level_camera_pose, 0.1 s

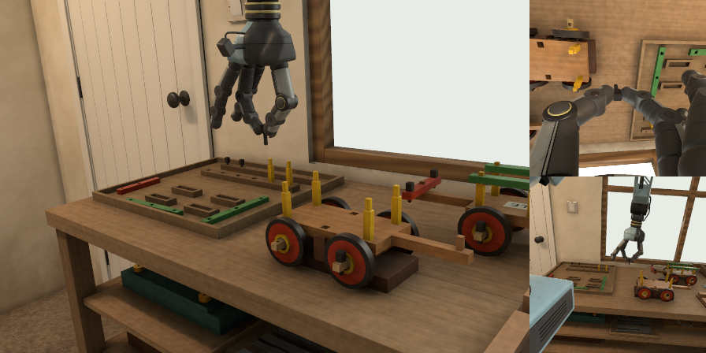R -10 136 873, -6 100 6, -72 -8 69, 5, tips 0 -16 175, 30 95 177, 0 13 178, -30 103 174. Camera 1181, -2 26 97, 100 6 0
R497534468494600506428492569005t500500500i500500500m500500500r500500500

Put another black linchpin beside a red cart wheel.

R499538452493600506429491569000t500518492m500473486r500505496
